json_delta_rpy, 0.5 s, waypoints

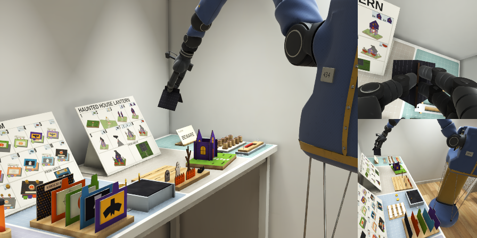R 175 -1101 293, 15 -53 -83, -67 -68 31, 0, tips 0 -11 176, 15 10 178, -15 9 178. Base. Camera 1143 1126 551, -41 -90 -17, -91 41 0

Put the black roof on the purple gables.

{"arm": {"position": {"x": -45.2, "y": 182.3, "z": -59.7}, "rotation": {"roll": 11.5, "pitch": -4.6, "yaw": -2.6}, "thumb": {"thumb_x": 0.0, "thumb_y": 11.7, "thumb_z": -5.3}, "index": {"index_x": 0.0, "index_y": -8.0, "index_z": -3.1}, "middle": {"middle_x": 0.0, "middle_y": -9.0, "middle_z": -3.7}}}
